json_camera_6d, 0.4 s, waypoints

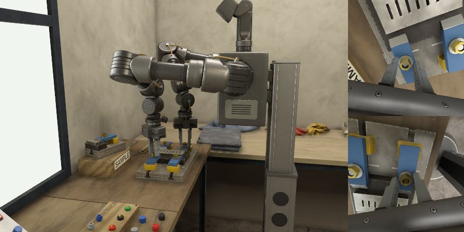R 54 126 1555, 1 98 21, 99 -3 12, 30. L -87 159 1408, 1 98 21, 69 14 -71, 30. Base. Camera 542, -1 -98 -21
{"right": {"position": [0.054, 0.126, 1.555], "rotation": [-0.120, -0.204, 0.972, 0.993, -0.034, 0.116], "gripper": 0.030}, "left": {"position": [-0.087, 0.159, 1.408], "rotation": [0.725, -0.149, 0.672, 0.689, 0.145, -0.710], "gripper": 0.030}, "base": [0.000, 0.000, 0.000]}

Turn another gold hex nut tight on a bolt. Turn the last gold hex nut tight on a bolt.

{"right": {"position": [0.054, 0.126, 1.555], "rotation": [-0.736, -0.132, 0.663, 0.676, -0.157, 0.720], "gripper": 0.000}, "left": {"position": [-0.088, 0.159, 1.409], "rotation": [0.105, -0.205, 0.973, 0.994, 0.014, -0.104], "gripper": 0.000}, "base": [0.000, 0.000, 0.001]}
